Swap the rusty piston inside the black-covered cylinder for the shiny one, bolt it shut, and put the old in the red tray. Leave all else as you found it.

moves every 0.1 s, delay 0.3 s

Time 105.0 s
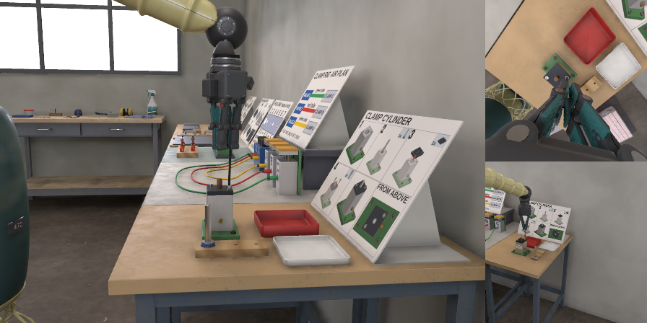C509 R492524478500600500556500417004e377429471

R502501498500464500500
R504501497501454501500
R504502498501447501500e515500448
R504502499501443500500e517503444
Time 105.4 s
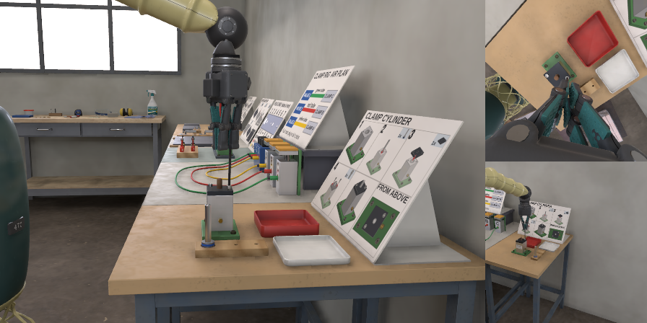C509 R492524478500600499573499432004e379428463

R505502500501441500500e519506445
R505502501501441501500e521510447
R505502502501441501500
R504502503502441501500
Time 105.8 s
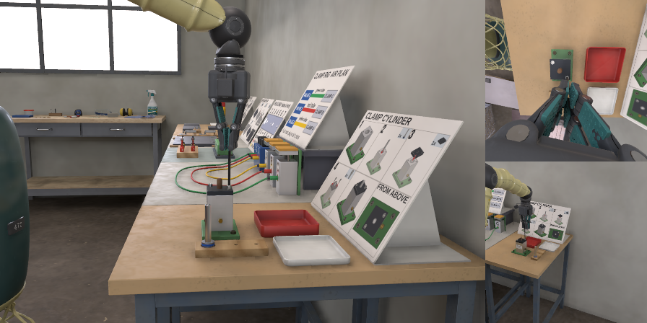C509 R494523477500600499600500505005e385429441

R503502504502441501500e523519455
R502502505501441501500e524521458
R501502506501441501500e524522462
R500502506501441501500e523523466
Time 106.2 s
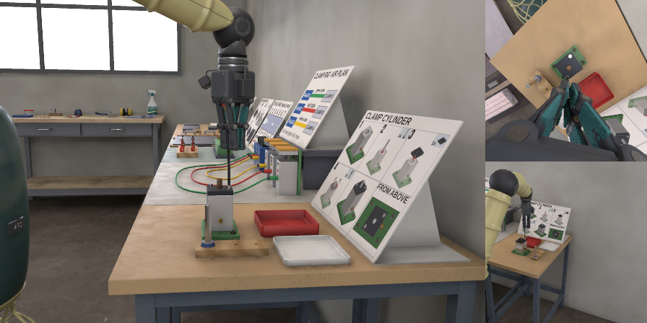C509 R496523478501600499559500581004e394435422

R499502506501441501500e522524469
R498502505501441501500e521525471
R496502505500441501500e520525473
R496502504501441501500e519525475
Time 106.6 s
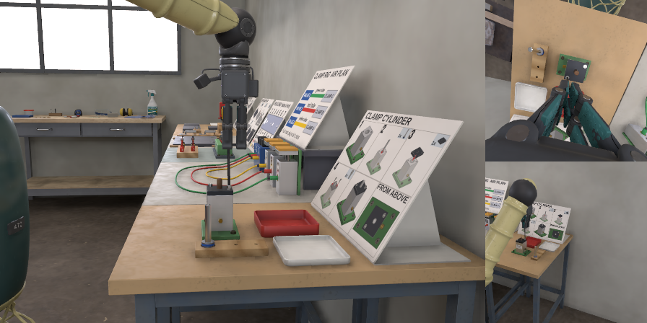C509 R496523480500600500465500594004e403444407

R495502503501441501500e517525476
R495502502501441501500e516525476
R494502500501442501500e515525477
R495502499501443501500e514525479
